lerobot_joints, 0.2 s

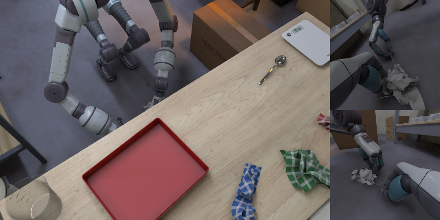R joints 69 41 -63 74 109 -46 -54, 582 -152 31, -45 30 -84, 54 84 1, 0, tips 19 48 153, 25 66 153, 6 67 153. L joints 45 22 -43 97 20 -43 -9, 557 -18 34, 0 1 -100, -65 76 0, 0, tips 20 -54 150, 28 -71 154, 6 -66 153. Torso joints 19. Base. Camera 1401 -523 1790, -41 29 -87, 58 82 0
{"right_j1.pos": 69.4, "right_j2.pos": 41.0, "right_j3.pos": -63.4, "right_j4.pos": 73.9, "right_j5.pos": 108.8, "right_j6.pos": -45.5, "right_j7.pos": -53.6, "right_grip.pos": 0, "right_thumb_x.pos": 19.3, "right_thumb_y.pos": 48.0, "right_thumb_z.pos": 153.3, "right_index_x.pos": 25.4, "right_index_y.pos": 66.2, "right_index_z.pos": 153.3, "right_middle_x.pos": 5.8, "right_middle_y.pos": 66.8, "right_middle_z.pos": 153.0, "left_j1.pos": 45.4, "left_j2.pos": 22.1, "left_j3.pos": -43.1, "left_j4.pos": 96.7, "left_j5.pos": 20.0, "left_j6.pos": -43.4, "left_j7.pos": -9.4, "left_grip.pos": 0, "left_thumb_x.pos": 19.8, "left_thumb_y.pos": -54.0, "left_thumb_z.pos": 150.2, "left_index_x.pos": 28.2, "left_index_y.pos": -70.6, "left_index_z.pos": 154.5, "left_middle_x.pos": 5.9, "left_middle_y.pos": -66.3, "left_middle_z.pos": 152.9, "t1.pos": 18.8, "forward.pos": 0.0, "left.pos": 0.0, "turn_left.pos": 0.0}

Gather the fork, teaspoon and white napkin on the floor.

{"right_j1.pos": 69.5, "right_j2.pos": 41.0, "right_j3.pos": -63.4, "right_j4.pos": 73.9, "right_j5.pos": 108.7, "right_j6.pos": -45.6, "right_j7.pos": -53.6, "right_grip.pos": 0, "right_thumb_x.pos": 20.2, "right_thumb_y.pos": 80.5, "right_thumb_z.pos": 139.1, "right_index_x.pos": 29.1, "right_index_y.pos": 44.1, "right_index_z.pos": 143.2, "right_middle_x.pos": 6.6, "right_middle_y.pos": 58.0, "right_middle_z.pos": 148.2, "left_j1.pos": 46.0, "left_j2.pos": 22.4, "left_j3.pos": -43.1, "left_j4.pos": 96.3, "left_j5.pos": 20.9, "left_j6.pos": -43.3, "left_j7.pos": -9.7, "left_grip.pos": 0, "left_thumb_x.pos": 25.5, "left_thumb_y.pos": -78.3, "left_thumb_z.pos": 139.0, "left_index_x.pos": 28.9, "left_index_y.pos": -49.7, "left_index_z.pos": 145.0, "left_middle_x.pos": 6.4, "left_middle_y.pos": -58.8, "left_middle_z.pos": 149.6, "t1.pos": 18.8, "forward.pos": 0.0, "left.pos": 0.0, "turn_left.pos": 0.0}
